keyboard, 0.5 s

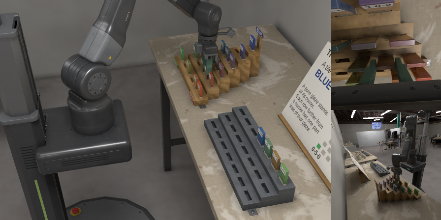R 135 897 1478, 0 100 0, 20 0 -98, 39. Base. Camera 1802, -2 59 80, 100 3 0

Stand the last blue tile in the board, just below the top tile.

> r13 z6
